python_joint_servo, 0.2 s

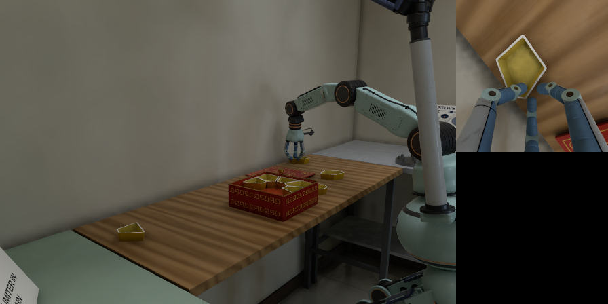R joints 17 52 48 -4 63 -132, 637 -235 37, 7 -15 -99, -45 88 -17, 20, tips 0 -19 146, 15 9 146, -15 9 147. Torso joints 180. Base. Camera -379 1378 447, 66 -73 -20, -74 -67 0
arm.servo_j([0.303, 0.901, 0.839, -0.071, 1.107, -2.307])
arm.gripper.move(0.020)
arm.move_thumb(0.000, -0.019, 0.146)
arm.move_index(0.015, 0.009, 0.146)
arm.move_middle(-0.015, 0.009, 0.147)
torso.move(0.180)
base.move(0.000, 0.000, 0.000)

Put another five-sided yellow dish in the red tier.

arm.servo_j([0.302, 0.911, 0.852, -0.072, 1.082, -2.303])
arm.move_middle(-0.015, 0.009, 0.146)
